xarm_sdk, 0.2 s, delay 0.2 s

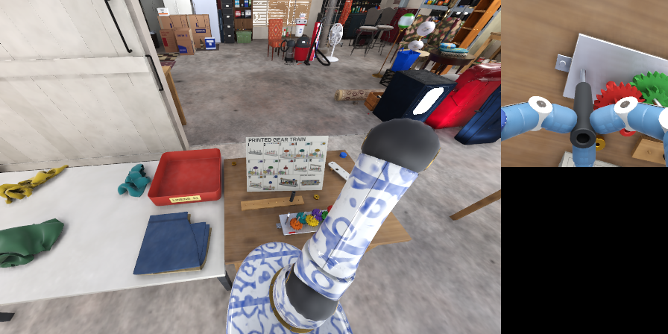R 338 -329 132, 0 1 -100, 24 97 1, 13, tips 0 -15 131, 12 7 132, -12 7 132. Base. Camera 19 142 779, 68 -8 -73, -11 -99 0
arm.set_servo_cartesian([337.9, -329.4, 132.4, 179.5, 0.1, 166.2])
arm.set_gripper_position(76)
arm.move_thumb(0.0, -15.3, 131.4)
arm.move_index(11.9, 6.7, 131.5)
arm.move_middle(-12.4, 6.7, 131.6)
base.move(0.0, 0.0, 0.0)

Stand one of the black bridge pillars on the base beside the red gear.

arm.set_servo_cartesian([337.3, -329.5, 83.6, 179.6, 0.3, 166.1])
arm.set_gripper_position(0)
arm.move_thumb(0.0, -9.5, 127.8)
arm.move_index(2.7, 1.5, 125.2)
arm.move_middle(-2.9, 2.1, 124.9)
base.move(0.1, 0.1, 0.0)
